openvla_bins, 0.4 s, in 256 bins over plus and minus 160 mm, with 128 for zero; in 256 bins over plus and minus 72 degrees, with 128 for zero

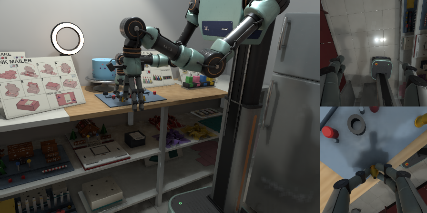R -223 -46 1420, -2 95 32, 99 6 -11, 10, tips 0 -15 145, 12 12 147, -12 12 147. L -99 -23 816, -6 95 32, -40 -32 86, 126, tips 0 75 145, 12 -74 147, -12 -74 147. Base. Camera 466, 6 -95 -32

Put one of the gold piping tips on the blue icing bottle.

131 63 133 129 122 127 0 128 128 128 128 128 128 128 128 128 128 128 128 128 128 128 255 128 128 128 128 128 128 128 128 128 128 128 128
